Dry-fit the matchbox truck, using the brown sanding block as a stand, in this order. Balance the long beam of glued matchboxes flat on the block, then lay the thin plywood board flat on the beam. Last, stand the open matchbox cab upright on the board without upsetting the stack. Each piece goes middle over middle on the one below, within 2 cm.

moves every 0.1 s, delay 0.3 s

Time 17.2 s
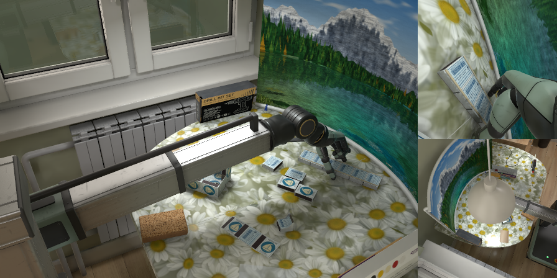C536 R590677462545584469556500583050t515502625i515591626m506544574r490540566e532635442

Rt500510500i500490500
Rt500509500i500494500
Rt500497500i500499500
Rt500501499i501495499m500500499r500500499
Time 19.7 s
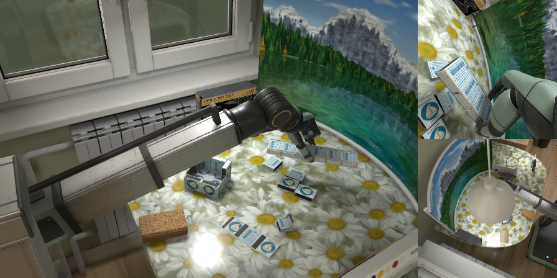C536 R560653448553584487523500597030t515515624i515576625m506545564r490543556e505615416

R434500469500478501500
R434499469500477501500
R434500469500477501500
R434500469500477501500
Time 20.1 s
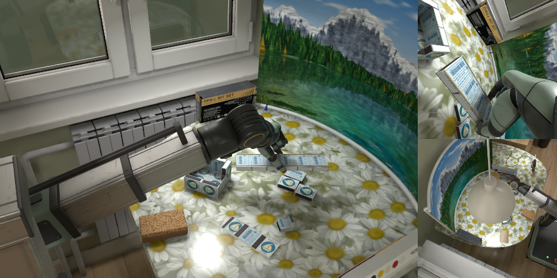C536 R538653438555583501497500600030t515515624i515576625m506545564r490543556e489616401

R435500469499478501500
R435499470499478501500
R435500470499478501500
R435500470500477501500
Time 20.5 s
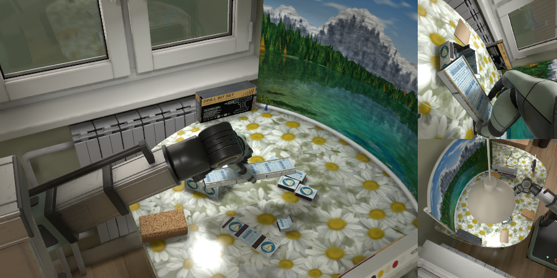C536 R516653429553584515472500596030t515515624i515576625m506545564r490543556e476616388

R435501470500478501500
R437505470500479501500
R441510472500482501500t502512498m500500499r500501500
R450515477499486501500
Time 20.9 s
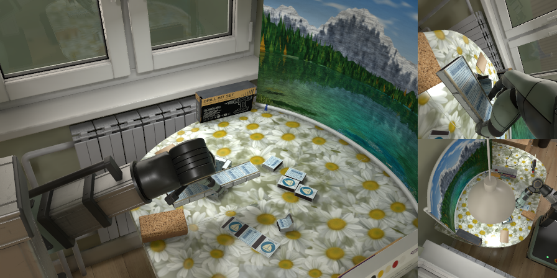C536 R495653419547584528449500586030t515515624i515576625m506545564r490543556e463617378

R459518481499491501500
R470519487499495501500
R479517491
R488511495
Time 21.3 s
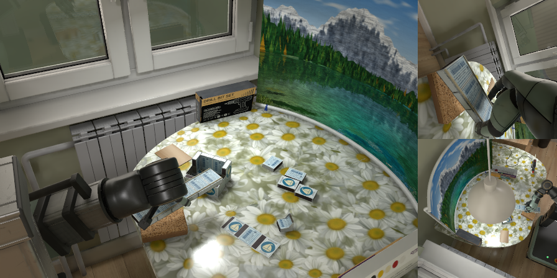C536 R476657410541583537433500574030t516515624i515576625m506545563r490543556e452621371

hold
hold
R499500501t500512499
hold
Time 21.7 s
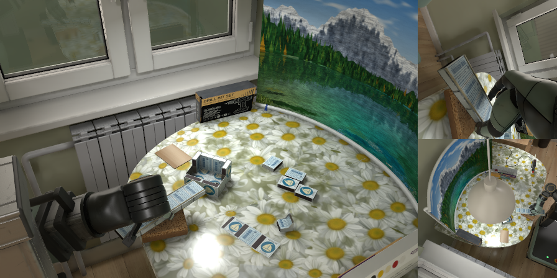C536 R470662407539584538431500572030t517515624i515576625m506545563r490543556e447625369

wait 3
R500500501
hold
hold
R500504500500499500500t499512498
R501508500500498499500
R501512500
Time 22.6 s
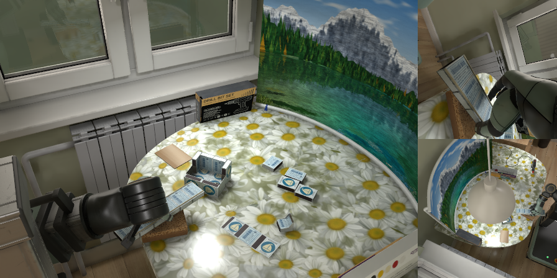C536 R469662407539584537431500572030t516515624i515576625m506545563r490543556e447626369

R501514501500498500500
R501514501
R501512501500499500500
R500509501
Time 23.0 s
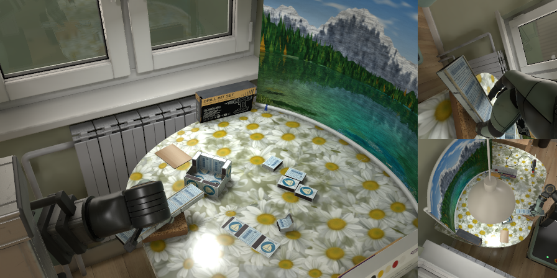C536 R470666407539584538430500571030t515515624i515576625m506545563r490543556e448628369

R499506500
R499504500
hold
hold
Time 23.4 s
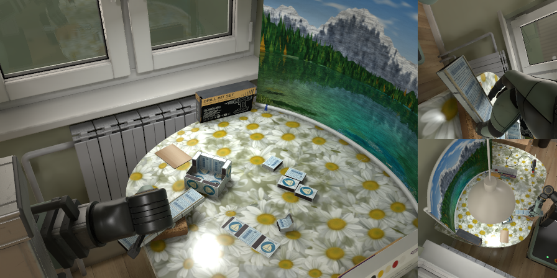C536 R470669407539584539429500570030t515515624i515576625m506545563r490543556e448631369

hold
Rt501509499i501491499
R500500501t500503500i500497500
Rt500499500i500501500
hold
Rt500499500
Ri500501500
R499500501t500497500i500503500
R499499501t500494500i500508500m500499503r500499503
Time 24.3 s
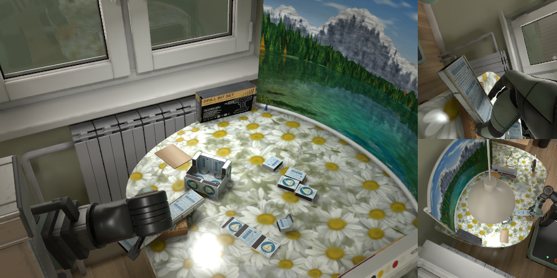C536 R470670407539584539429500570034t515513624i515579625m506545563r490543556e448632369

R499495501t500492500i500511500m500499507r500498506
R499488501t500495500i500509500m500499508r500497507
R500479500i500503500m500500506r500498506
R500471500m500500504r500499504
R500466501i500499500m500500503
R499464501
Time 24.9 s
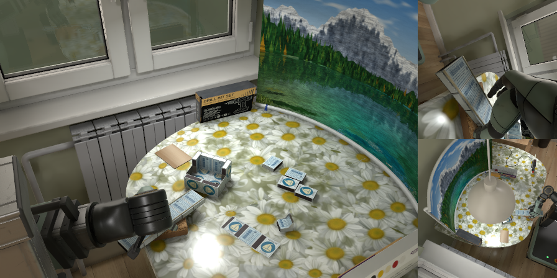C536 R470668407539584539429500570046t515506624i515590626m506543570r490541563e448629369

R499469501r500500501
R499475501
R500485501
R500492501
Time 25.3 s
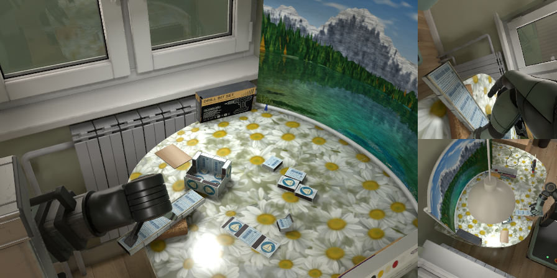C536 R470658407539584538429500570046t515505624i515589626m506543574r490540565e449621369

hold
hold
hold
hold
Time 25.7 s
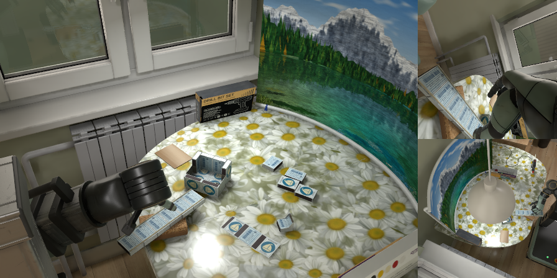C536 R470653407539584539429500570046t515505624i515589626m506543574r490540566e449618369

Rt500498500i500502500
Rt500493500i500508500
Rt500487500i500513499
Rt500485499i500513498
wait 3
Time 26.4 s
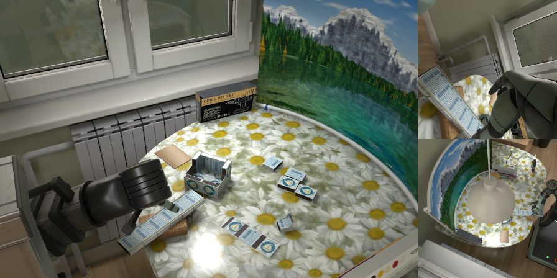C536 R470653407539584539429500570065t515492624i515602625m506543574r490540566e449618369

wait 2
R500499504499502501500t500506501i500493501
R501500507499505501500t500509501i500489501
R502500512498510502500t500511501i500488501
R503500516497513503500t500510500
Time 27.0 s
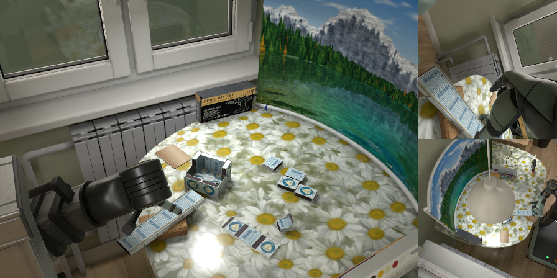C536 R470653407539584538429500571068t515490623i515603624m506543574r490540566e449618369

R504500521497517505500t500507498i500493496
R504500526497519506500i500495495
R504500528497522506500t500504497i500498498
R504500529497522507500t500505500i500497501m500500499r500500499
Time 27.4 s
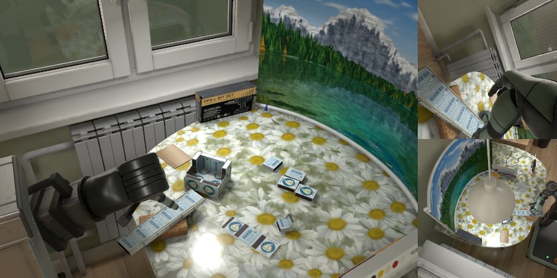C536 R471653412540586531439500579048t515503624i515589624m506543574r490540566e447617374

R504501530497523507500t500499500i500500499m500500501r499500500
R504501530498523507500t500500499i501500500m500500501r499500500
R503501531498523507500t500503501i500497500m500500499r500500499
R502500530499523507500t500508501i500493500m500500497r501500497
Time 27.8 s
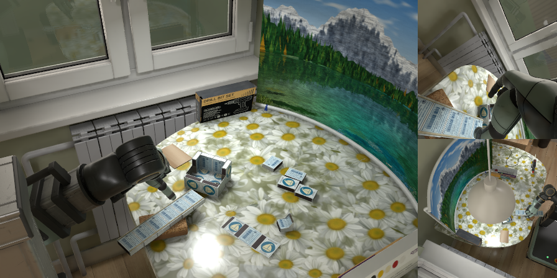C536 R473654420539591517461500592042t515507622i515585622m506543574r490540566e445616382

R502501531499523508500t499499498i500501498m500501500r501500500
R502501531500523508500t498497497m500500502
R501501531500523508500i500505499m500500502r500500502
R501501531501523508500t500498499
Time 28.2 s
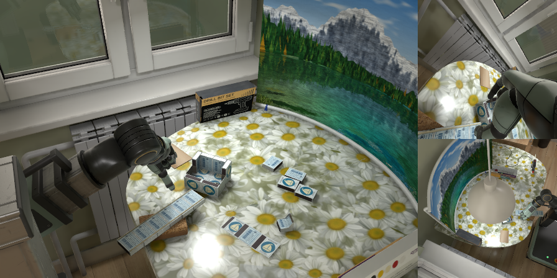C536 R474654430534594505486500599036t515511622i515582621m506543572r490540564e443616392

R500501531501523507500
R500501531502522507500
R499501531503522507500
R498501531503523508500t501500499
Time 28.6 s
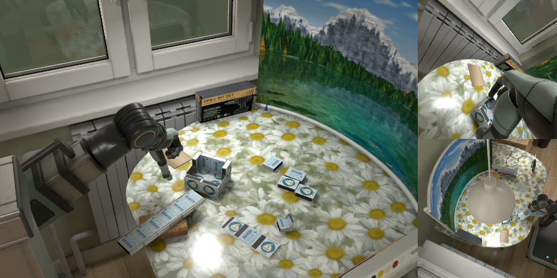C536 R474655439525597497513499599043t514507620i515586620m506543574r490540566e441615402

R497501531504523507500
R497502532504523507500
R497504534504523507500
R496506536505523507500
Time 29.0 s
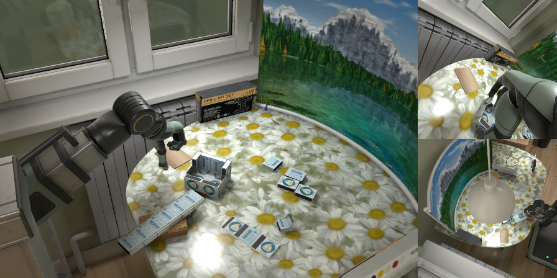C536 R473656449515599495538499592043t515507619i515586620m506543574r490540566e440615412

R496509541505522506500
R495513545505521505500
R496518546505517504500
R496520543504513503500
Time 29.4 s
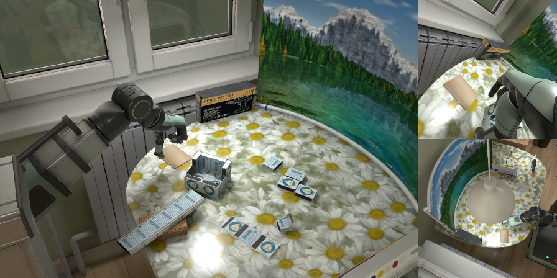C536 R472658461506600497561499579043t515507619i515586620m506543574r490540566e437616423

R497519535
R497515526
R498509515
R499504507500501500500
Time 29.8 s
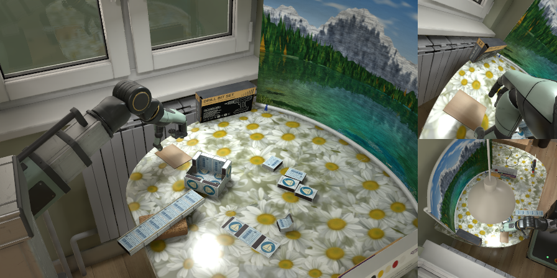C536 R471664475501600501574498568043t515507619i515586620m506543574r490540566e436621436

hold
hold
hold
R499507500500499500500
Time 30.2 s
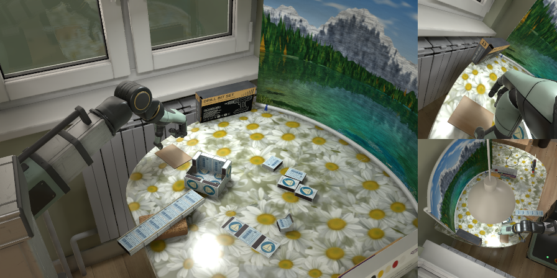C536 R470666479501600501574498567043t515507619i515586620m506543574r490540566e436623439

R500515500
R500524500501499500500
R500528500501499500500
R500527500
R500524500
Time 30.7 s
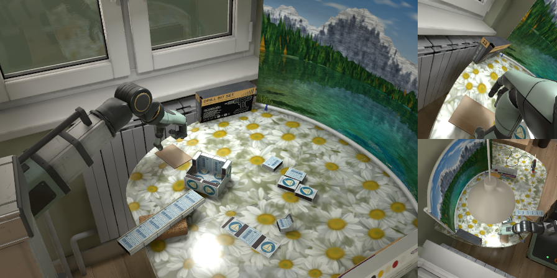C536 R470669479501600501574499567043t515507619i515586620m506543574r490540566e436626439

R499518501
R499513501
R499508500t500500501
R500508501t500500501
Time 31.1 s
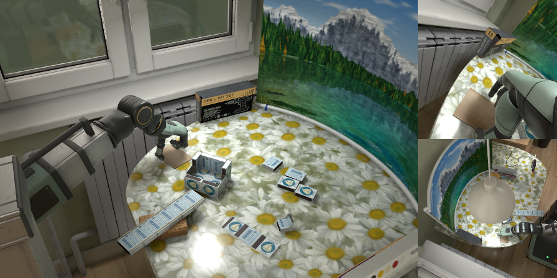C536 R470678479501600502573498568043t515507619i515586620m506543574r490540566e436633438

hold
Rt500499501
hold
hold
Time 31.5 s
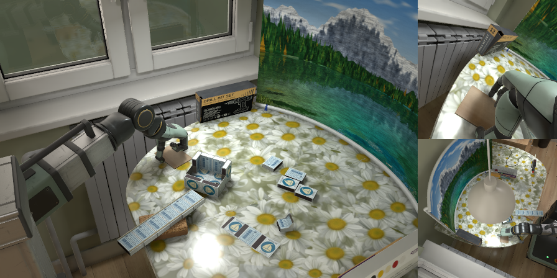C536 R470679478500600501574499568042t515508619i515587620m506543574r490540566e436633439

Rt501503495i500497495
Rt500505493i500495493
Rt500505492i500495492
Rt500504497i500498499
Rt500503502i501494502m500500499r500500499
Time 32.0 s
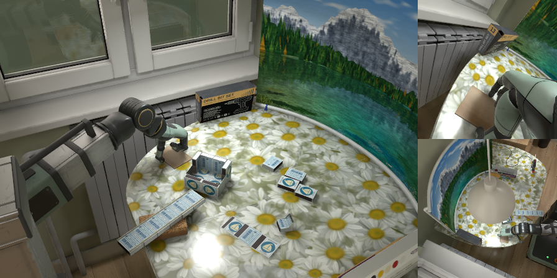C536 R470680478500600500574500568040t515509616i515584617m506543574r490540566e436634439

Rt500505503i501491502m500500497r500500497
R499499500
R499496500t500507499i501491498m500500497r500500497
R499488500m500500497r500500497
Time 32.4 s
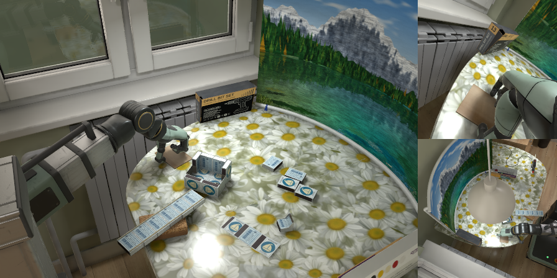C536 R470680479501600502573498568038t515511613i515585614m506544574r490540565e436634438

R499479500
R500469499m500500497r500500497
R500461498500501499500
R502456492500505500500m500500497r500501497
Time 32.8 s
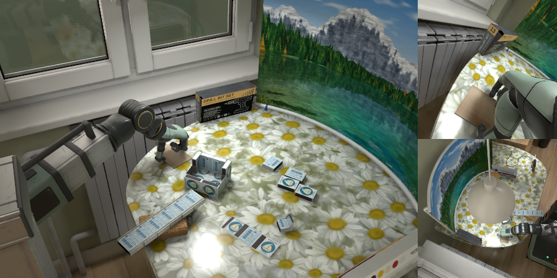C536 R470678479501600502574498568038t516511613i515584614m506544570r490540561e436632438

R504455482500512500500
R506462473500518500500m500500497r500501498
R506473466500522500500
R506484464499524500500
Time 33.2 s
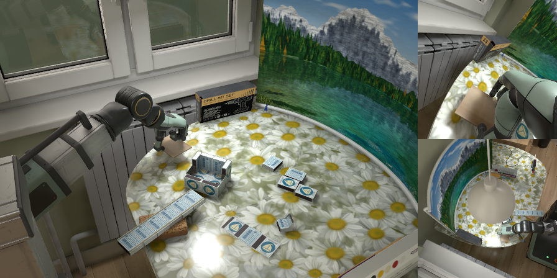C536 R471666477501600502575498566038t516511613i515584614m506544566r490541558e435621437

R505492463499525500500m500501498r499501499
R505496463499525500500
R504498462499525500500
R503499462499525500500
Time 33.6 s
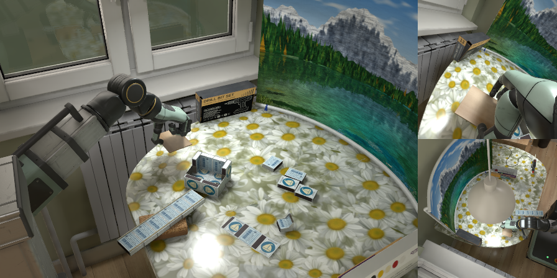C536 R473657466501600502589498546038t516511613i515584614m506544564r490542556e433616432

R502500463499525500500
R501500464500525499500
R500500464500525499500
R499500464499526500500
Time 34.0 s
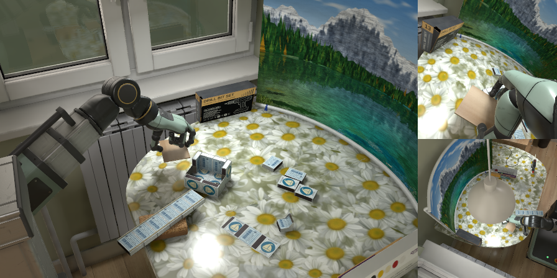C536 R474656454501600501598498519038t516511613i515584614m506545562r489542556e431616427

R498500464499526500500
R497500465499525500500
R496500465499525500500
R495500465499525500500
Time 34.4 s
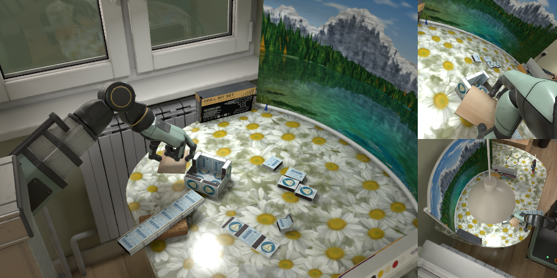C536 R474657441502600501599498490038t516511613i515584614m506545562r489542556e429616423

R495500465499525500500
R494501465499525500500
R494503464500524500500
R494505463500522501500
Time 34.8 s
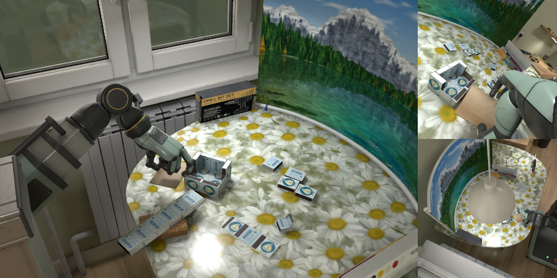C536 R473657429502600500592498462038t516511613i515584614m506545562r489542556e429616420

R494508463499519501500
R495509466499514501500
R496510472499509500500t498506499r500501500
R498508481
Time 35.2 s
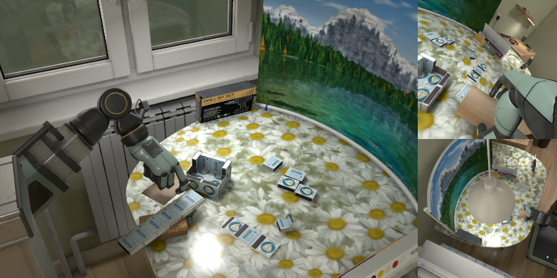C536 R472658417502600500579499439038t516511613i515584614m506545562r489542556e430618415

R498505490
hold
hold
R500499501
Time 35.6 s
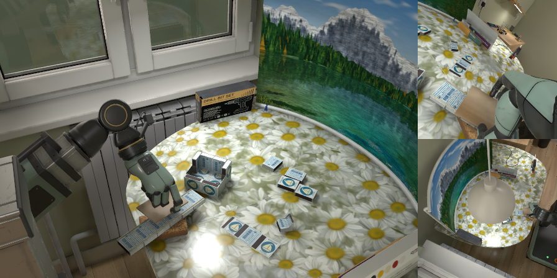C536 R471661408501600500572499431039t514511613i515584614m506545562r489543556e429620410

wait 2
R500503500500501500500t501507499
R500507500
R500511499499502500500
R499512500
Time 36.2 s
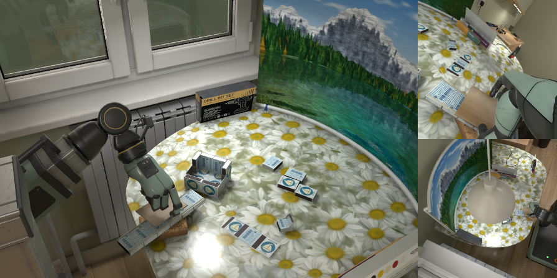C536 R471661408501600499572498431039t514511613i515584614m506545562r489543556e429621410

R499512500
R499511500500501500500
R500509500
R500506501
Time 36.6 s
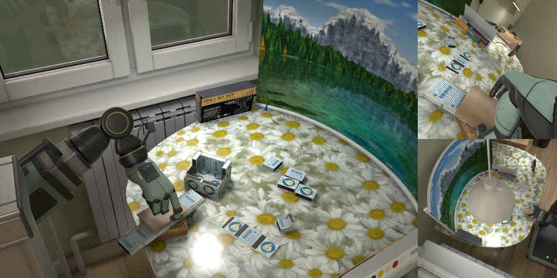C536 R471665407501600498571498430039t515511614i515584614m506545562r489543556e429624411

R500503501
hold
hold
hold
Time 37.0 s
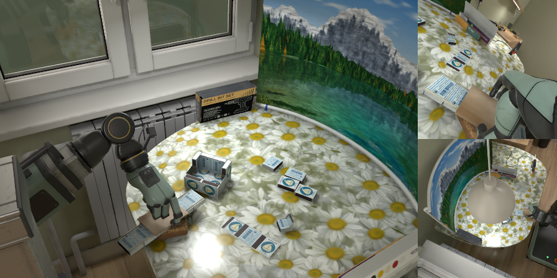C536 R471668407501600499571498429039t515511614i515584614m506545562r489543556e429626410

Rt500503499i500496499
R499500501t500499500i500501500
Rt500499501i500501501
Rt500499502i500501502
Ri500501503
R500500500t500499502i500502503
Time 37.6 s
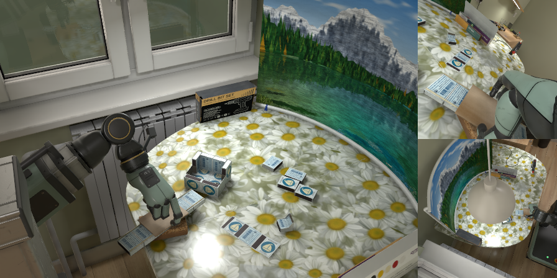C536 R471668407501600499571498429039t515510614i515585614m506545562r489543556e429626410

Rt500495508i500506509m500500501
Rt499495509i501504509m500499505r500498504
Rt501500507i501502507m500498507r500499505
R499499501t501500502i500499501m500499507r500499505
R499494501t501499500m500500506r501499505
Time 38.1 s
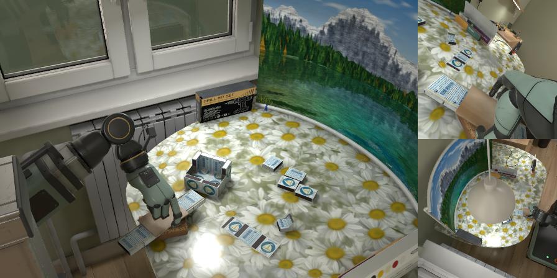C536 R471668407501600499571498429047t515505620i515591623m506545563r489543556e429626410

R499488501m500501504r501499505
R500479501t499498500m500501503r500499504
R500472501
R500466501m500500501
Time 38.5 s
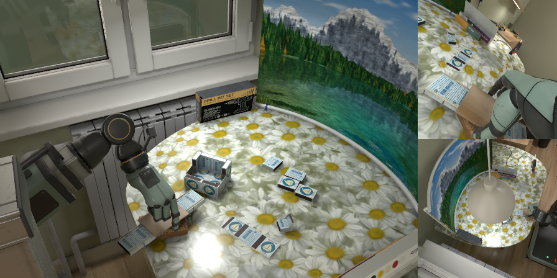C536 R471668407501600499571498429047t516504624i515590626m506543572r490541563e429625410

R500464501
R499468501
R499475501
R499485500
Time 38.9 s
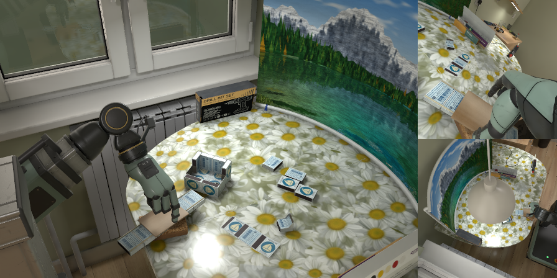C536 R471659407501600499571498429049t515503625i515591625m506544574r490540566e430617411

hold
hold
hold
hold
